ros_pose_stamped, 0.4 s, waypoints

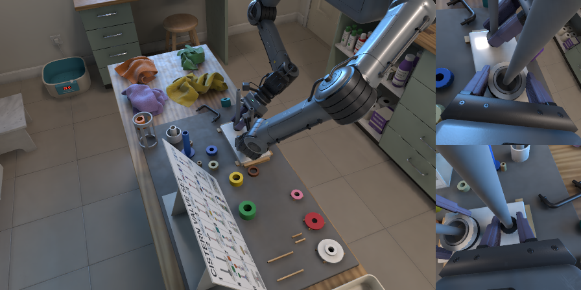R 372 -53 840, 73 2 -68, 3 -100 1, 34. L 368 55 840, -30 -67 -68, -92 40 1, 73. Base. Camera 741 789 1697, -22 -65 -73, -94 35 -2
right_pose: {position: {x: 0.3717, y: -0.0526, z: 0.8399}, orientation: {x: -0.918, y: -0.015, z: -0.397, w: 0.002}}
right_gripper: {position: 0.0342}
left_pose: {position: {x: 0.3676, y: 0.0555, z: 0.8405}, orientation: {x: 0.504, y: -0.764, z: 0.217, w: 0.339}}
left_gripper: {position: 0.0728}
base: {forward: 0.0000, left: 0.0000, turn_left: 0.000}

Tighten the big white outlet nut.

right_pose: {position: {x: 0.3714, y: -0.0524, z: 0.8399}, orientation: {x: -0.916, y: 0.039, z: -0.398, w: -0.017}}
right_gripper: {position: 0.0261}
left_pose: {position: {x: 0.3699, y: 0.0571, z: 0.8405}, orientation: {x: 0.460, y: -0.793, z: 0.200, w: 0.347}}
left_gripper: {position: 0.0637}
base: {forward: 0.0001, left: -0.0001, turn_left: 0.000}
